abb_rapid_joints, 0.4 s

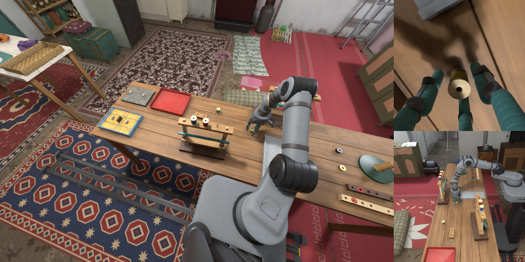R joints 22 -28 63 90 -8 31 -109, 612 -17 24, 0 0 -100, -95 -30 0, 48. Torso joints 836. Base. Camera 5 190 854, 49 17 -86, 32 -95 0
MoveAbsJ [22.1,-28.1,63.2,90.1,-8.3,31.0,-109.0], vmax, fine, tool0;
g_MoveTo 48.1;
Set_torso [835.9];
Set_base [0.0,0.0,0.0];

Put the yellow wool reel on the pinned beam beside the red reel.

MoveAbsJ [22.1,-28.1,63.2,90.1,-8.3,31.1,-109.0], vmax, fine, tool0;
g_MoveTo 19.2;
Set_base [0.0,-0.2,0.0];
